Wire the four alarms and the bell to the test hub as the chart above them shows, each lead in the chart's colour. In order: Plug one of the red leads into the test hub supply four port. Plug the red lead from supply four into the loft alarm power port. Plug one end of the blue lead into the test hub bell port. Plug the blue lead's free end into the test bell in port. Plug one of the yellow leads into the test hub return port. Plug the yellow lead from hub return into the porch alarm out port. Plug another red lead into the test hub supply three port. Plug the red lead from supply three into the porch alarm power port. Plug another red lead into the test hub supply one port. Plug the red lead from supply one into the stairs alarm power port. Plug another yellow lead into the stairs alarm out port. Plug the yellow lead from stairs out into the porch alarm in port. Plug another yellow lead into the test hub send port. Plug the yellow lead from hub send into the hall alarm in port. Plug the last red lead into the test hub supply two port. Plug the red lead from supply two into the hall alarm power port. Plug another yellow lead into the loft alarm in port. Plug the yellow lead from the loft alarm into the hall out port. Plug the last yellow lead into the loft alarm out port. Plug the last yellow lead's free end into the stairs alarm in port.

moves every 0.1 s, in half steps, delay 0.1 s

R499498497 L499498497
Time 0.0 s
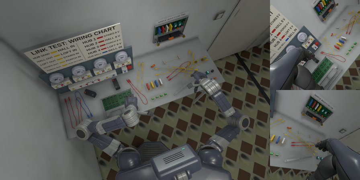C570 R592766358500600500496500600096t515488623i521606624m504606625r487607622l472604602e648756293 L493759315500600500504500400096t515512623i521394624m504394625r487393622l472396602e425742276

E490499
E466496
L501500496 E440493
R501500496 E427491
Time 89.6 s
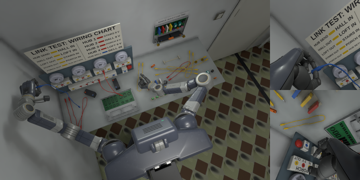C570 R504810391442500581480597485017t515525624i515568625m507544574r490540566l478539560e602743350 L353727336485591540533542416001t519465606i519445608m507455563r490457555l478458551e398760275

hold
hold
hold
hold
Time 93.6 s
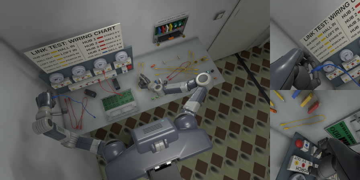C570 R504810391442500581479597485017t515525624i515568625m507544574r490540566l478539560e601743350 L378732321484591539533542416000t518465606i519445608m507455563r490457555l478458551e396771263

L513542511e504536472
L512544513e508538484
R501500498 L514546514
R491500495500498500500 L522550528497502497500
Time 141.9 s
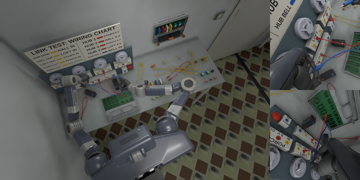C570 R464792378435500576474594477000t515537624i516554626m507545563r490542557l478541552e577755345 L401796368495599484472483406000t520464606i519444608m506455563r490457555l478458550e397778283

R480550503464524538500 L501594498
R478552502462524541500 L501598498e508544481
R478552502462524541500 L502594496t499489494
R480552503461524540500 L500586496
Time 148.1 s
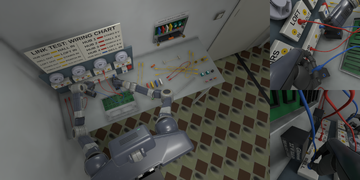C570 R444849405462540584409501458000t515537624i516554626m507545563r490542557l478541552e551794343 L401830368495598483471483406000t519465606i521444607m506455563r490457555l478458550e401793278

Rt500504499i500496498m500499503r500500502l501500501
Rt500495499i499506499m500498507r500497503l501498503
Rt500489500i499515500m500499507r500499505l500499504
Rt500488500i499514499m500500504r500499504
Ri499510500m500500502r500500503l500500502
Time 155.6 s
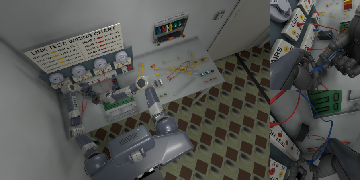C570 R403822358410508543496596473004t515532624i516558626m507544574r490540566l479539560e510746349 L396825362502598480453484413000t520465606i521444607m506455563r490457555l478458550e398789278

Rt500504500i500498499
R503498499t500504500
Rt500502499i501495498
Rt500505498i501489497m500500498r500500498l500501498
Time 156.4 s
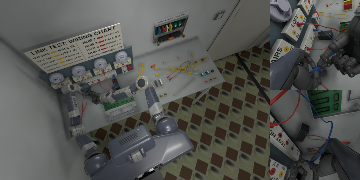C570 R403822358410508543496596473000t516535624i517553626m507544571r490540563l479539557e510746349 L396825362502598480453484413001t520465606i519444607m506455563r490457555l478458550e398789278

Rt500508498m500500497l500500498 Lt501503500i501497500
Rm500500497r500500497l500500498 Lt500504500i500496500
Lt498509502i499490500m500501505r500502504l501502502
Ri501490497m500500497r500501497l500501498 Lt498506501i498492500m500500506l501502505
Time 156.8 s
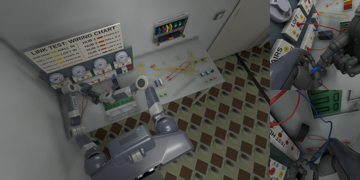C570 R403822358410508543496596473000t515535624i517552626m507544567r490540560l479540554e510746349 L396825362502598480453484413007t520469606i520440608m506455563r490457555l478458550e398789278

Lt498503500i498495500m500500506r500502507
Li498499500m500500506l500501506
Rt501509498m500501498r499501499l500501499 L501498498t499499499m500501505r500500502
L498494499t499499500m500501504r500500502l500500504
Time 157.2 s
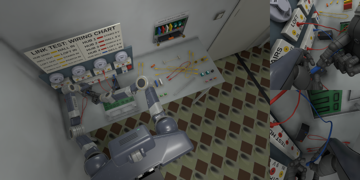C570 R403822358410508543496596473000t515535625i517552626m507544565r491541558l479541552e510746349 L396825362502598480453484413015t518474606i518433608m506456571r490459563l479461557e398789278

L494488503r500500502
L487476507
R505500498 L483464511r500500502
R516502504502504501500 L496462516501498503500
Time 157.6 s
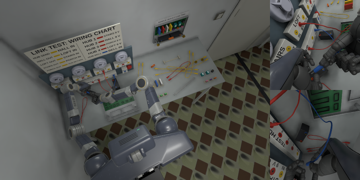C570 R403822358410508543496596473000t515535625i517552626m507545563r490542557l478542552e510746349 L394823363502598480453484413014t517473607i517433608m506457574r490459564l478461560e398786279

R531504510502508501500 L516466520500494504500r500501501
R556508518502516501500 L547478527501488507500
R575510524502522501500 L574490531504484509500e516508513
R588510531501526503500 L584498529504484509500
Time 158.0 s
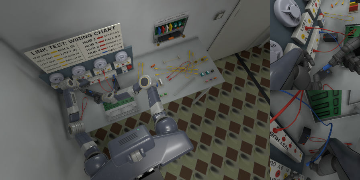C570 R409824360413508549494596474000t515535625i517552626m507545563r490542557l478542552e517750352 L396816368500598481457483411014t517473607i517433608m506457574r490460566l478461560e399782283

R591512533503528504500 L581502527504484509500
R593514534504528502500 L559502520502488508500
R590514535502528501500 L537500511500492504500
R589514534502530501500 L516498504
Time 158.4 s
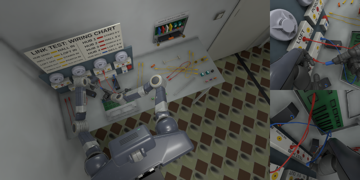C570 R433827370427505568487597478000t515535625i517552626m507545563r490542557l478542552e538761355 L413816374495598483470482406014t517473607i517433608m506457574r490460566l478461560e404784286

R589514534504530502500
R589514534504528502500 L500500496
R590514535502528501500
R590514535502528501500
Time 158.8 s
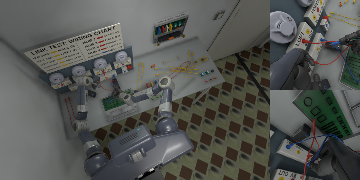C570 R453830378443503582481597483000t515535625i517552626m507545563r490542557l478542552e552767353 L415816375495598482471482406014t517473607i517433608m506457574r490460566l478461560e405785286

R590516535504528502500
R586516534504528502500 L499498497
R576518536502526501500
R549524540502518501500
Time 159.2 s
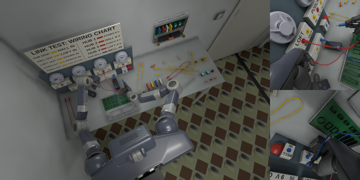C570 R471833386459502591477597488000t515535625i517552626m507545563r490542557l478542552e562771350 L415816375495598482471482406014t517473607i517433608m506457574r490460566l478461560e405785286

R523532542502512501500
R500538543
R485542544
R482540542
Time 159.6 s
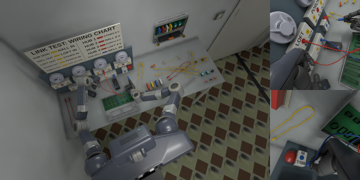C570 R477841397468500595476597492000t515535625i517552626m507545563r490542557l478542552e562777349 L415816375495598482471482406014t517473607i517433608m506457574r490460566l478461560e405784286

R484536539
R489526528
R494516515
R497506505
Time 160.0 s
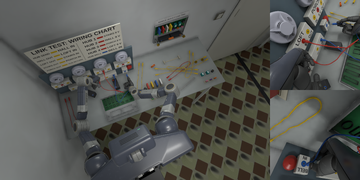C570 R474849405468500595476597492000t515535625i517552626m507545563r490542557l478542552e557780349 L415816375495598482471482406014t517473607i517433608m506457574r490460566l478461560e405785286

hold
hold
hold
hold
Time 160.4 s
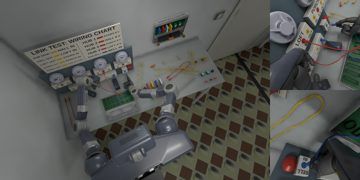C570 R474849406468500595476597491000t515535625i517552626m507545563r490542557l478542552e557780349 L415816375495598482471482406014t517473607i517433608m506457574r490460566l478461560e405785286

R499498497
R496498498
hold
R499498497
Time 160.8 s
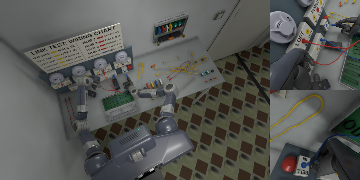C570 R473849406468501595476597491000t515535625i517552626m507545563r490542557l478542552e557780349 L415816375495598482471482406014t517473607i517433608m506457574r490460566l478461560e405785286

hold
hold
hold
hold
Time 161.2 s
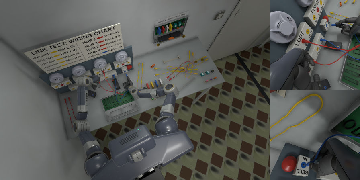C570 R473849406468501595476597491000t515535625i517552626m507545563r490542557l478542552e557780349 L415816375495598482471482406014t517473607i517433608m506457574r490460566l478461560e405785286

hold
hold
R499500502500502500500
R496500507
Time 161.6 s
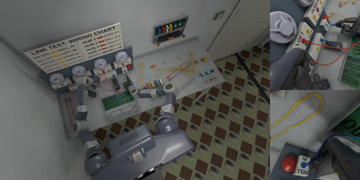C570 R473849406468501595476597491000t515535625i517552626m507545563r490542557l478542552e557780349 L415816375495598482471482406014t517473607i517433608m506457574r490460566l478461560e405785286

R493502512500504500500
R492504516500504500500
R492502511
R494500511500502500500
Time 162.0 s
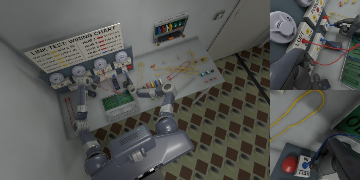C570 R472850409471501596476597492000t515535625i517552626m507545563r490542557l478542552e553781350 L415816375495598482471482406014t517473607i517433608m506457574r490460566l478461560e405785286

R497498510
R496498507
R497498505
R498498504
